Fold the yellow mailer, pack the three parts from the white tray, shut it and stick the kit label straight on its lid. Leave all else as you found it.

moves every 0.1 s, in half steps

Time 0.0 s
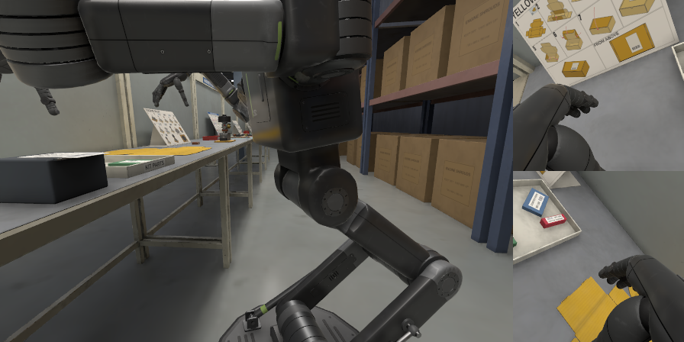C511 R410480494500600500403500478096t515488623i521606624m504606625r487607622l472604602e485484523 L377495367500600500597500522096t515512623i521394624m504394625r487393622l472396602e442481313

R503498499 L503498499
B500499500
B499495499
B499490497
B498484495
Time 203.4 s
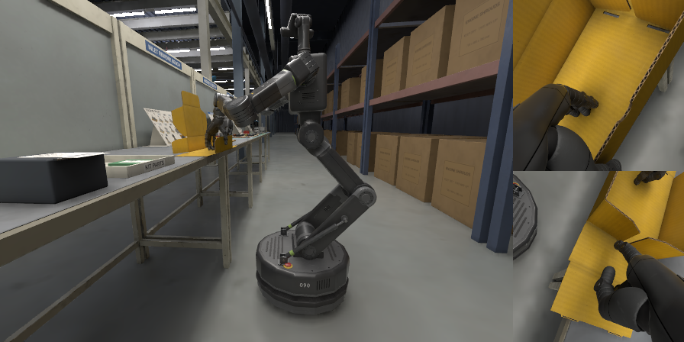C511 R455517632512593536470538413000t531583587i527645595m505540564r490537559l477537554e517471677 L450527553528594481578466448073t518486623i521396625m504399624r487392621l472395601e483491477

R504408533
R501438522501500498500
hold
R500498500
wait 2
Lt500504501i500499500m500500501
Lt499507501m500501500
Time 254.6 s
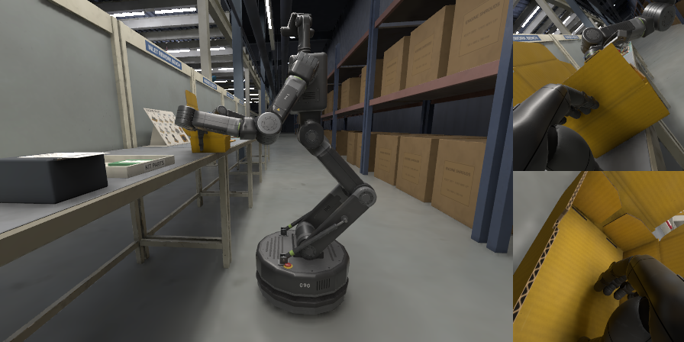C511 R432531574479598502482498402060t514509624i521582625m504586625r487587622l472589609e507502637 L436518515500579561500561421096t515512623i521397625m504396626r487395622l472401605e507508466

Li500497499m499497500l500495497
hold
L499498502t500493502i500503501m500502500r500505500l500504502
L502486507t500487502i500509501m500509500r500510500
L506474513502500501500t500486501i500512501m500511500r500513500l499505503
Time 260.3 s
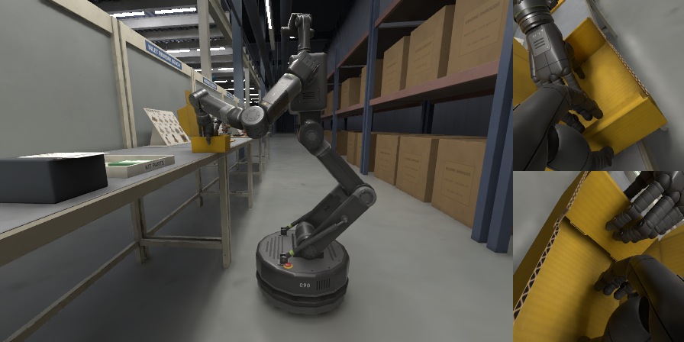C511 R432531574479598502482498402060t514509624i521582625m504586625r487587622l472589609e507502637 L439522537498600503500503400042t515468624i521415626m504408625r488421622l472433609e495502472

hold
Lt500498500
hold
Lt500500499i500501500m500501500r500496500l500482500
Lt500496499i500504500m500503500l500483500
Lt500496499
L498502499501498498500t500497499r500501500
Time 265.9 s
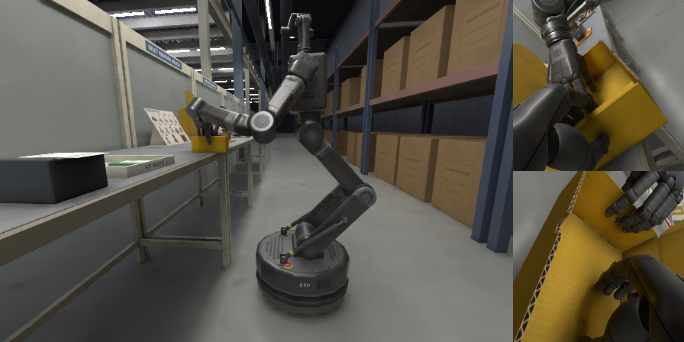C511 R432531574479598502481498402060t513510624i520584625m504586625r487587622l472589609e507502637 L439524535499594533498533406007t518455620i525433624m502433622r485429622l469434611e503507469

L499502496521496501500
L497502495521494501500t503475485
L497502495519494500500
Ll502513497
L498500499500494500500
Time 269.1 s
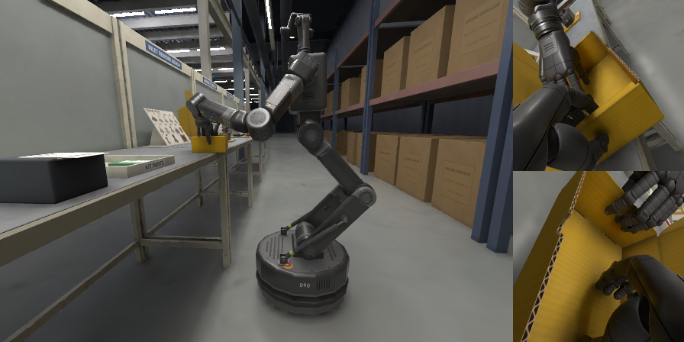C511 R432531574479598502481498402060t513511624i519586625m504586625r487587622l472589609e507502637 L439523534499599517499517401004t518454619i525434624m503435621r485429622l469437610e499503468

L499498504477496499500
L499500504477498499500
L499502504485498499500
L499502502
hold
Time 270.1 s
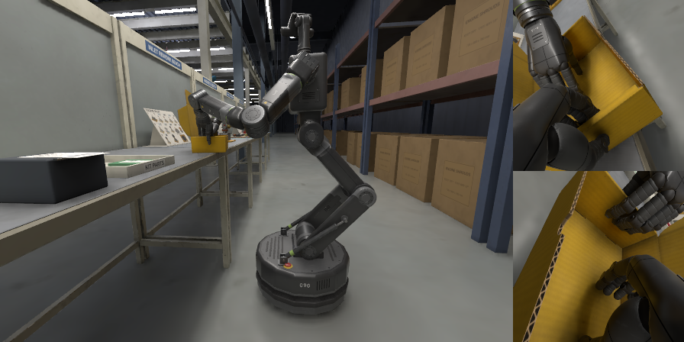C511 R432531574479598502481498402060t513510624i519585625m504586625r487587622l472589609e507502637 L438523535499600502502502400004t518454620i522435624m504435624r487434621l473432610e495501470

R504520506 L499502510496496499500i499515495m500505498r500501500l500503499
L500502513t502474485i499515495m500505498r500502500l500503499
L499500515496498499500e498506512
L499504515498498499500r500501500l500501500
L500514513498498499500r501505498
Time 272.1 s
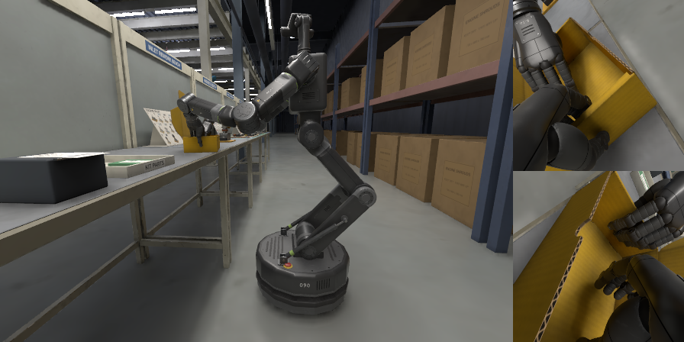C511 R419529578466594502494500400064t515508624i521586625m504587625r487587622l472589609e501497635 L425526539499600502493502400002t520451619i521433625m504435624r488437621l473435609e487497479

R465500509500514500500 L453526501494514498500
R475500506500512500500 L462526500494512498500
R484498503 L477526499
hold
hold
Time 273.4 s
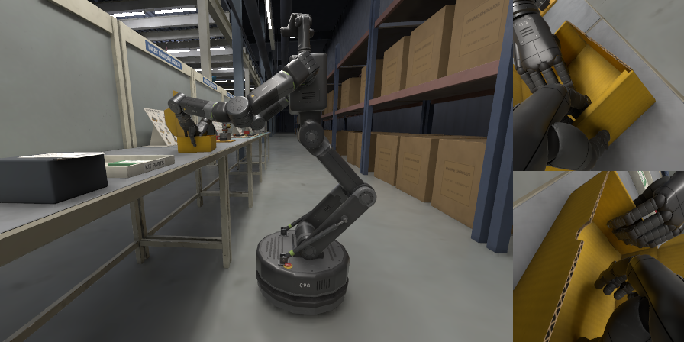C511 R414529579466594504488500401064t515508624i521586625m504587625r487587622l472589609e498495633 L418526539499600502486502401002t520451619i521433625m504435624r488437621l473435609e480491485

hold
hold
hold
R501466504499488496500t500495500i500505500m500504500r500504500l500503499 L499528496
R503432511499476489500t500490500i500510500m500510500r500510500l500507498 L499530496
R504418512497480489500t500485500i500515500m500515500r500515500l500511496 L499532496
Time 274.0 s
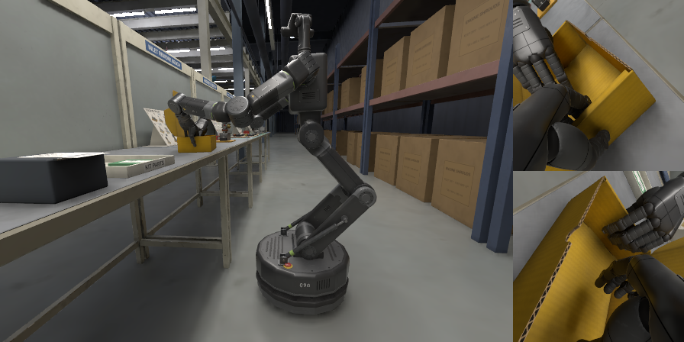C511 R414523580469595502496500400073t515503624i521591626m504591625r487591622l472592608e496491633 L418526539499600502486502401002t521451619i521432625m504435624r488437621l473435609e480491485

R512436508496494488500t500487500i500509501m500513500r500513500l500511495 L499534496
R522454503491512489500i500505500
R527466501489528488500i500502500 L501536496
R530472499489534488500t500499500i500503499
R528474497489536490500 L499538496
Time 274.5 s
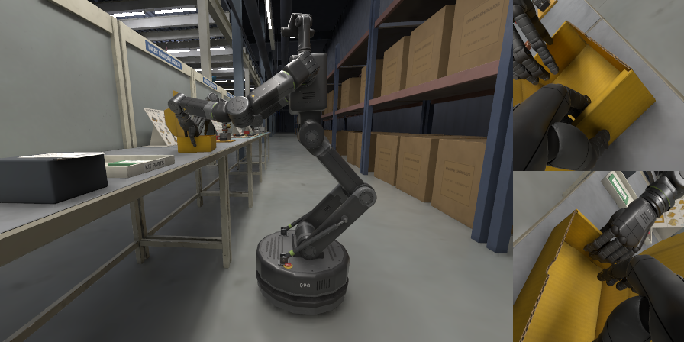C511 R421511580478597497484494402096t515490624i521601626m504603625r487604622l473602603e497490638 L418526539498600502486502401002t521451619i521432625m504435624r488437621l473435609e480491485

R531482489488536492500 L499540496
R533490477490536492500
R533496465489536494500 L501542496t499479488r500503499
R534502456489536496500
R535506453489536496500
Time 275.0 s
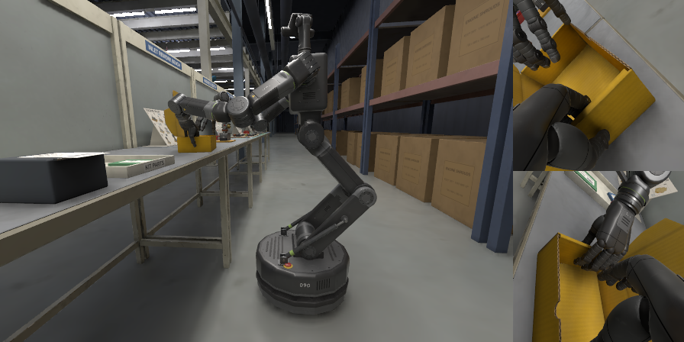C511 R431508574482598494453486413096t515490624i521601626m504603625r487604622l473602603e504498639 L418527539498600503486502401002t521450619i522432625m504435624r488438621l473435609e480491485

R535506453489536496500 L501544496
R534504455491536497500
R534506455491536495500 L501546498
R534504455489538494500e513520481
R534506455489536496500e504506495 L501548496
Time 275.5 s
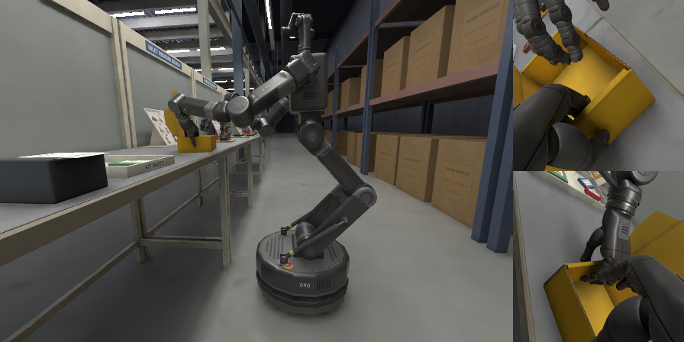C511 R440509563483598491429481432096t515490624i521601626m504603625r487604622l473602603e509506633 L418527539498600503486503401002t521450619i521432625m504435624r488438621l473435609e480491485

R526508454492530497500e497500491
R517512451492524497500e497506472 L501548498
R503520454494514498500
R495530465
R491532482
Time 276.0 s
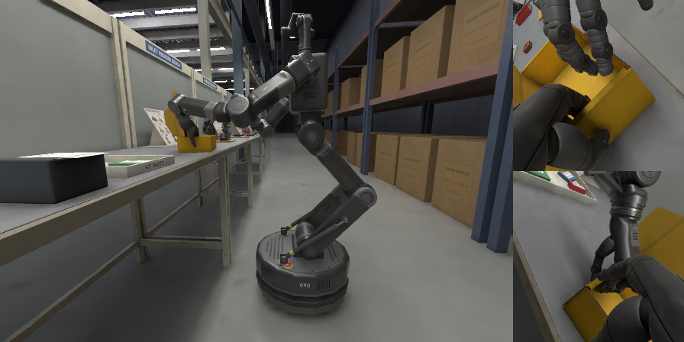C511 R445513550482598489416479450096t515490624i521601626m504603625r487604622l473602603e510508627 L418527539498600503486503401002t521450618i522432625m504435624r488438621l473435609e480491486

R494530494
R495526503
R497526503501500498500
hold
R495522503
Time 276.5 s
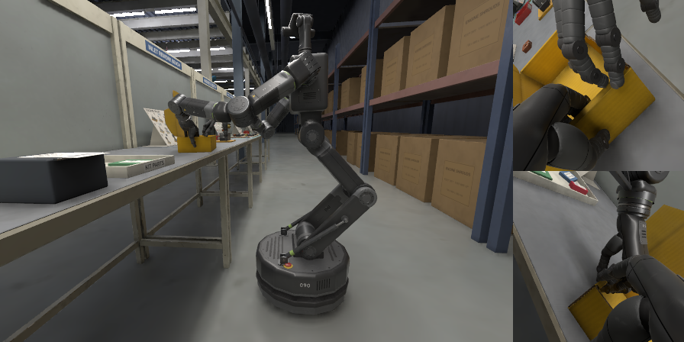C511 R445516549480597488417477450096t515490624i521601626m504605624r487604622l473602603e512510627 L418527539498600503486502401002t521450618i521432625m504435624r488438621l473435609e480491486

hold
Rm500498502
hold
R495520503 L501542498t499489495i499510498m500503499r500501500
R495524503m500497502 L501538498t500499500i500501500m500501500r500501500
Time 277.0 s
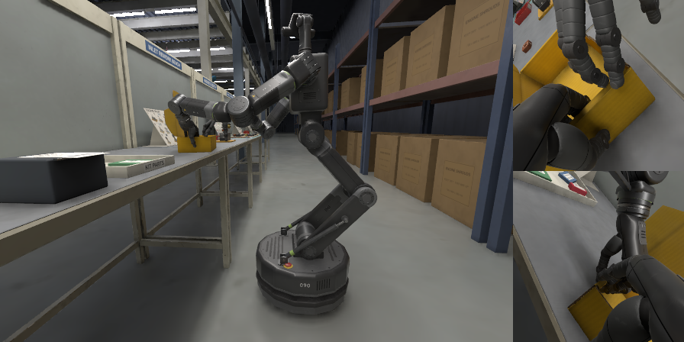C511 R445516549479597487417475450096t515490624i521601626m504605624r487604622l473602603e512510627 L418527539498600502486502401002t521451619i521432625m504434624r488437621l473435609e480491486

R495526503 L501532498t500501500i500499500m500499500r500499500l500499500
R495528503m499497503 L503518499t500501500i500499500m500498500r500498500l500498500
R497530503 L503500497t500501500i500498500m500498500r500497500l500497500
R499530504 L503492497t500502500i500498500m500497500r500497500l500496500
R499524504m497497503 L501488498t497519503i500491500m500491501r500491500l500490500
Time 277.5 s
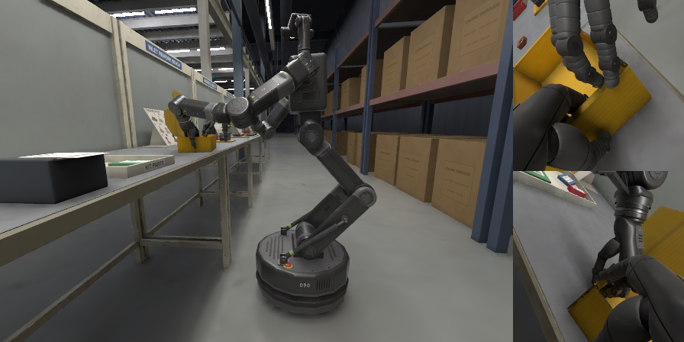C511 R445517549477596486418474450096t515490624i521602626m505606625r487604622l473602603e513511628 L418529539499600500486500401009t521454619i521428625m504431624r488434621l473431609e481492485

R497512503 L498486499t496523504i500489500m500491501r500491501l500490500
R497500503 L497488501t495522504i500492500r500492501
R497492503m498494502 L497490501t496513502i500499500m500499500
R502478520 L500480500t497507501i500503500m500502500
R510462546e485476539 L502462501i500505500
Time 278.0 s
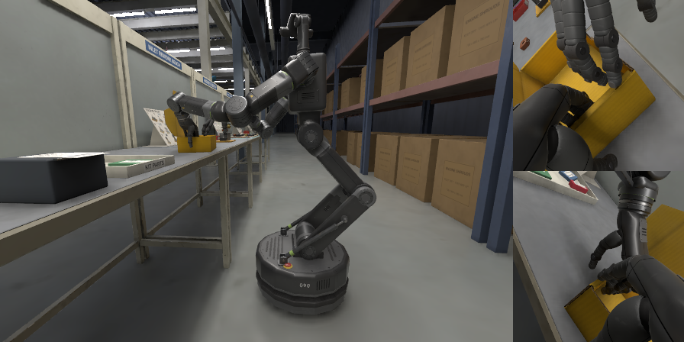C511 R445513551482598489416479449096t515490624i521602626m502601627r487604622l473602603e511509627 L418524538499600500486500401042t515480624i521421625m504425625r488425622l473423609e480490485

R511456573m501500499e494472563 L505446504500496500500t499502500i500504500
R508464596m501503498e508476577 L507438511500490500500
R500474608m501503498 L508434515500484500500
R496480613m501502499 L507434517498480499500
R489486595503494499500 L505436510500476500500
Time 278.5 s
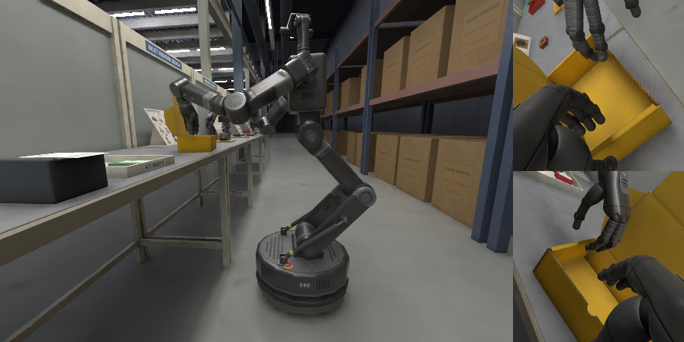C511 R445506576482598489416479449096t515490624i521602626m504603625r487604622l473602603e513503647 L419509541499600499498499400041t515481624i521424625m504425625r488425622l473422609e478487484

R480492559506482500500 L504442499502476501500
R471496524509472503500 L502448488504476501500
R466498506509464503500 L500452481504476499500
R465500499509462503500 L501452479504474499500
R465500499511462504500 L503452480504474501500
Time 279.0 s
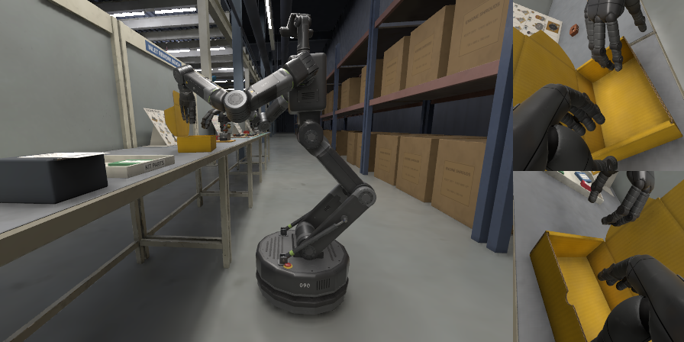C511 R437506581483598492434483427096t515490624i521602626m504603625r487604622l473602603e511496653 L419495538499600502521502402041t515481624i521424625m504425625r488425622l473422609e479486480

R465500499511462504500 L502452482504476501500
R466500499509462503500 L503452480504476501500
R466502499509462503500 L501452479504474501500
R466502499511462504500 L498454482506474502500
R465504499511462504500 L489456484506470502500
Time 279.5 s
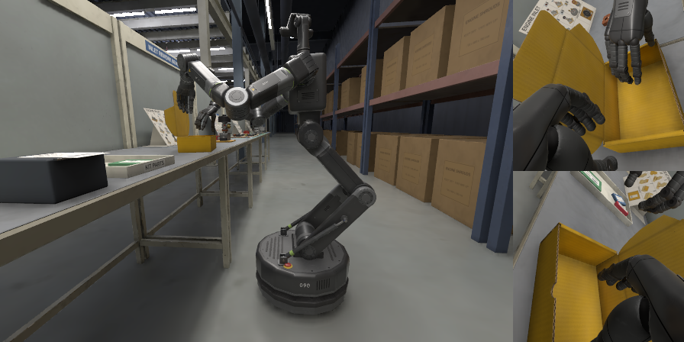C511 R427506581482598496464490407096t515490624i521602626m504603625r487604622l473602603e502489650 L418484533496600506543507410041t515481624i521424625m504425625r488425622l473422609e479484475

R465510499509464503500 L477460488506466502500
R462514500511462504500 L468460489505462504500
R462514500511462504500 L465460490505462504500
R464514501509462505500 L465462492505464504500
R466518499509464505500 L462464494505464504500
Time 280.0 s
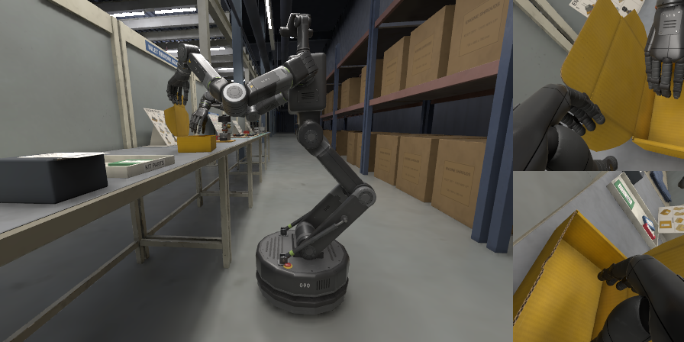C511 R417510581480598498497497400096t515490624i521602626m504603625r487604622l473602603e492481640 L409474530492599509569512429041t515481624i521425625m504425625r488425622l473422609e477480475

R475532500508474503500e474474464 L456476498509464499500
R485554499506488502500 L447492506513466494500
R493572502 L439504511516466489500
R496578501 L436508514517466487500
R497560503 L450506511516474491500
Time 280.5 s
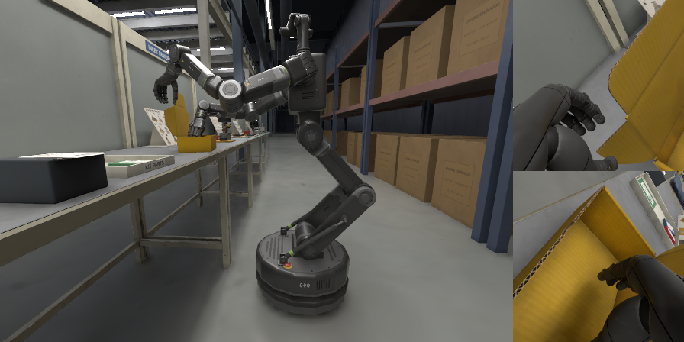C511 R413526581480598500505501400096t515490624i521602626m504603625r487604622l473602603e490481633 L394474532496598519588512455041t515481624i521425625m504425625r488425622l473422609e473476482

R500530500 L477502507
L497498501502496501500
hold
hold
hold
hold
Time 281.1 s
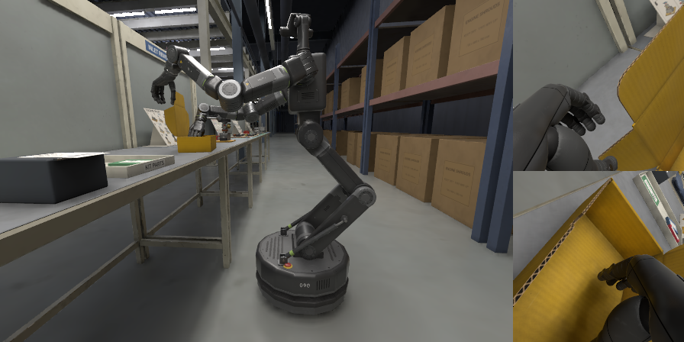C511 R413528581479598500505501400096t515490624i521602626m504603625r487604622l473602603e490482632 L392474533496598521590513458041t515481624i521425625m504425625r488425622l473422609e472475484

R504496501
L504496499
R506496502
hold
L504498501
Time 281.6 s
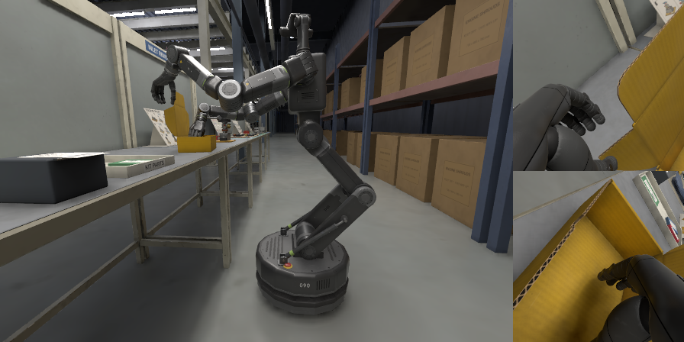C511 R414528581479598500505501400096t515490624i521602626m504603625r487604622l473602603e490483633 L393474533496598521590513458041t515481624i521425625m504425625r488425622l473422609e472475484

hold
R502498501 L504500501t500498500i500502500m500502500r500503500l499503500
R503506503 L506516506t500492500i500508500m500508500r500509500l499509500
R503514503 L509536511500498500500t500489500i500512500m500511500r500512500l500513500
R504520506 L509546516t500489500i500512500m500511500r500512500l500513500
R503518505 L510544514500498500500t500490500i500512500m500511500r500511500l500511500
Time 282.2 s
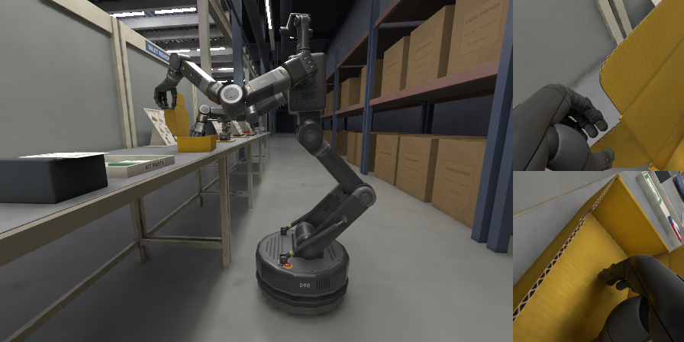C511 R414531582480598500505501400096t515490624i521602625m504603625r487604622l473602603e491484632 L394481535496598521590513459018t515470624i521437625m504437625r488438622l472437609e474480484

R503516505 L508534509t500491500i500505500m500504500r500506500l500505500
R504516501 L505526504t500498500i500505500m500504500r500504500l500503500
R504516501 L502514501t500497500m500503500
Ri501501500 L500506500t501496499i500504499m500502500
Lt501487495i499508497m500504498
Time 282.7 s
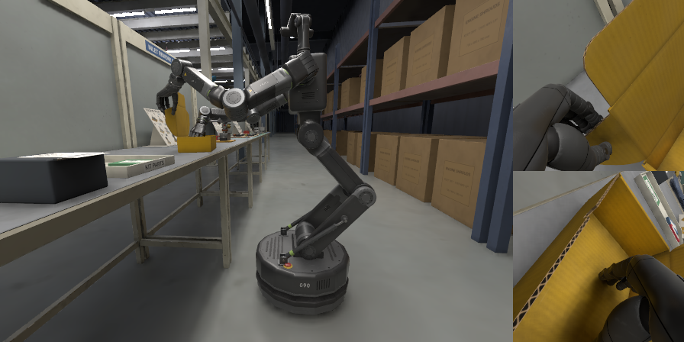C511 R414532582479598498505499400096t515490624i520603625m504604625r487604622l473602603e491484632 L394486536496598521590513459004t515462624i521444625m504443625r488443622l472441609e476483484

L500498500500498500500t502482493i499511496m500505498r500502500l500502500
Ri501501500 L504496499500486500500t501487495i499508497r500506500l500506500
L509496497499472502500t501492498i500507498m500502500
Rt501500500 L511496497499466502500i500506498m500502499r500503499
L511496497500466500500t501493497i500505498m500501499r500503498
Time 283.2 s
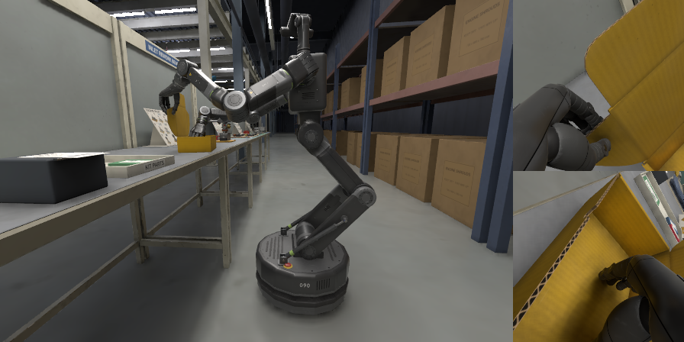C511 R414532582479598498505499400096t515490624i521603625m504604625r487604622l473602603e491484632 L396486535492598520596514474000t516459623i521446625m504445625r488446623l472447609e477486484

L511498499500466500500t500496498i499503498
L513498500500464500500t500498499i500502499m500499500r500502499
Ri502501500m500500501 L513496500500464500500t500499500
L513496500500466500500t500494498i500504499m501500500
L511498499500466500500t501492498m500501500
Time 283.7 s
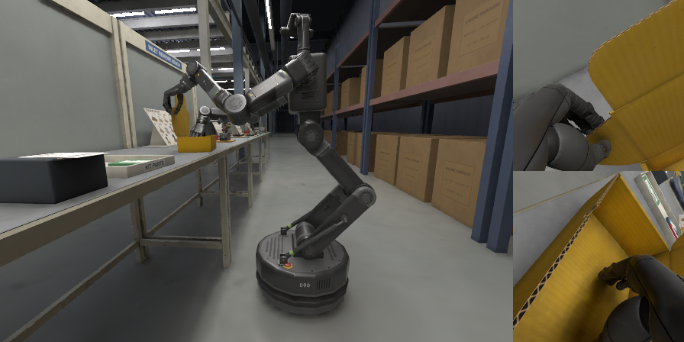C511 R414532582479598497505498400096t515490624i521604625m504604625r487604622l473602603e491484632 L398486535485598516599514507000t515461623i521446624m504444624r487445622l472447609e478488487

L513498500500466500500m500502500
Rt501501500 L512498502498466499500t501493498
L512498502499464497500t500495498
L509498503501464498500t500497499i500502500m500501500
L511498504500464500500t500499500i500501500m500499500
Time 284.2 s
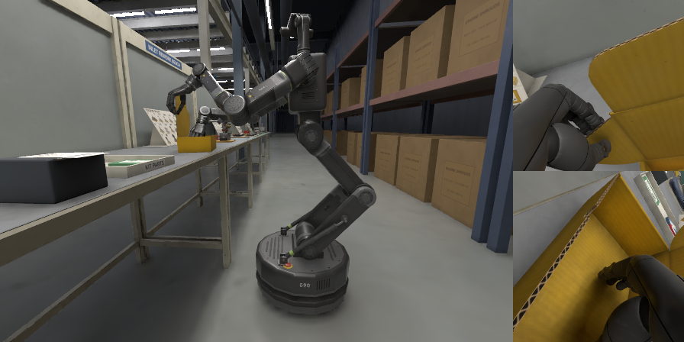C511 R414532582479598497505498400096t515490623i521604625m504604625r487604622l473602603e491484632 L401486535481598512592513538000t515461623i521446625m504445625r487445622l472447609e478489493

L511498506500466500500t500499500e490486518
L511498506498466499500t499500500e486478510
L509498505498466499500t500501500i499500500e488480517
Rt501502500i501500500 L510498508500466500500
L508498507500466500500l500501500
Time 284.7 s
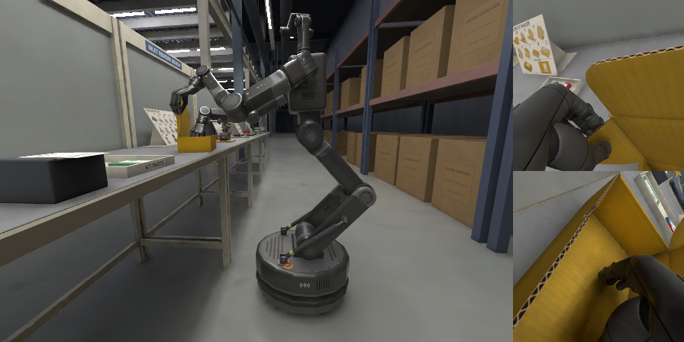C511 R414532582479598497505498400096t515490623i521604625m504604625r487604622l473602603e491484632 L403486537479598505576513564003t515463624i520446625m504444625r487445622l472447609e475485499

Rt501504501 L508496509500466500500i501500500e499498554
Rt501505501 L508496509500466500500t501498500i501501500m500501500l500498500e516518592
L508498509500468500500l501501500e526524606
L508502507499478497500e521514570
hold
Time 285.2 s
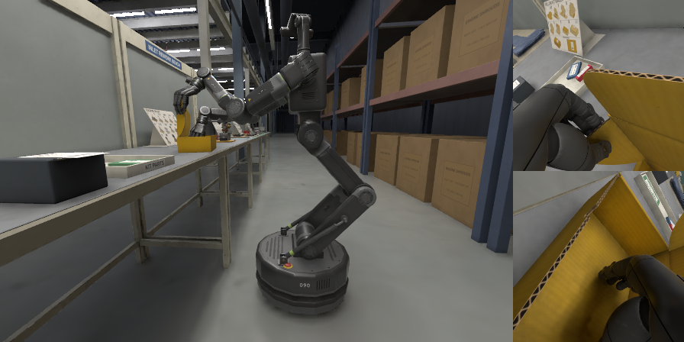C511 R414532582479598498505499400096t515491623i521605625m504605625r487604622l473602603e491484632 L404485538478598500558513580001t515462624i521446625m504445625r487445622l472447609e478488517

hold
Ri501498501m500498501 Lt499500500
Ll500501500
Rt502502501
Rt502502500 L499500497500508500500t501500500r500501500e498502487
L496500494500524500500t501500500i500499500r500499500l501500500e496506461
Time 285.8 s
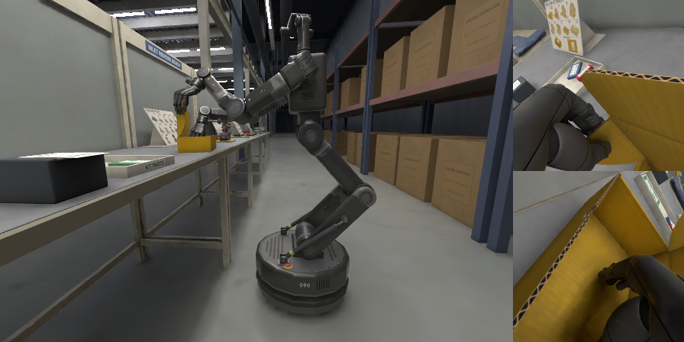C511 R414532582479598498505499400096t515492624i521603625m504604625r487604622l473602603e491484632 L404486538479598500559513579002t515462624i521446625m504445625r487445622l471448609e478488517

L492500491500536500500t501501500m500499500l500499500
L493500489500540500500t500502500i500498500m500498500r500498500l501497500
R504514501 L492498491502540501500t500503500i500497500m500497500r500498500
R504510501t502502501 L492498491502538501500t500503500i500497500m500496500r500497500l500497500
R504504501 L492496491500538500500t500508500i500490500m500491500r500490499l501486500e499502453
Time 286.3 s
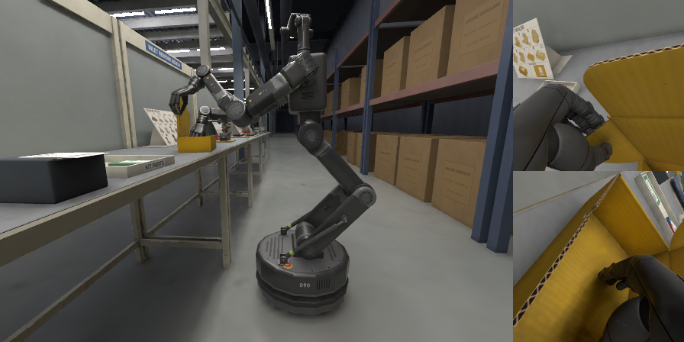C511 R414532582479598498505499400096t515492623i521603625m504604626r487604622l473602603e491484632 L402486536480598507582513555007t515465624i521443625m504442625r487442623l471445609e479492506

R506498500t502503501 L492494493500540500500t500513500i500486500m500487500r501485499l501480499e494490437
R508484501t502502500m500498500 L492484493500538500500t500517500i500482500m500485500r501483499l501480500e489478433
R510464501t500498500 L494470494502532501500t500519500i500482500m500484500r500483500l499483500e486474449
R510440501t498496500i500501500m500500499 L497452495502526501500t500519500i500482500m500482501r500483500l501482500e484470472
R512426502t498496500i499501500 L497438497500520500500t500519500i500482500m500481500r500484500l501483497
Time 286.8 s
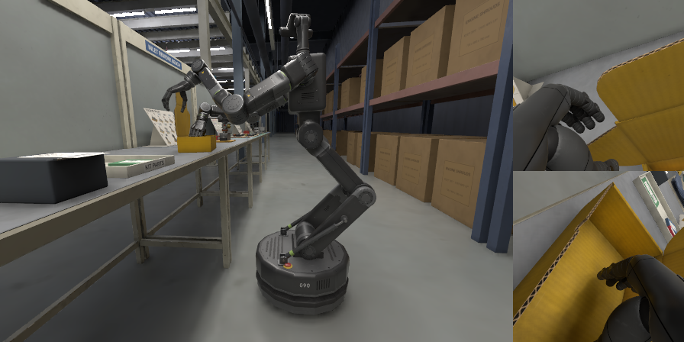C511 R415526582479598500505501400095t516492624i522602625m504602626r487604622l473602603e491483635 L400481535483598513595513528054t515488624i521418626m504420625r487418622l471417610e476487493

R513424500m500502500 L513440494496522499500t500519500i500484500m500481500r500482500l501484495
R515440501m500501500 L541464484491528497500t500517499i500483499m500481500r500485500l500486494
R513448500 L563480475487532496500t500513499i500488499r500486499l500490495
R513452500 L572488469484534492500i500493499
R515454501498502499500 L573490472484534492500
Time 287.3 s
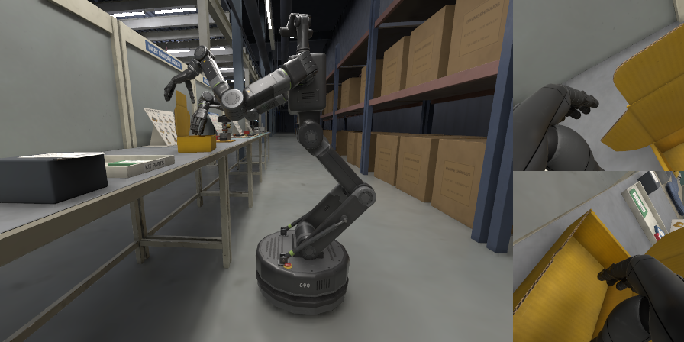C511 R418510582479598500505501400096t515490624i521602626m504604625r487604622l473602603e491479639 L410472531489599508599511502096t515512623i521395624m504395626r487394621l473398604e476484486

R515458505e500484519 L572494474484534492500m500499500r500499500e510498457
R524464516499512497500 L565502475487530494500e514496446
R541476535497526495500 L550514477493524496500e519496437
R553486549496536494500 L541524480497522495500l499496498e525500437
R557488555496538494500 L537528483499520496500e529502438
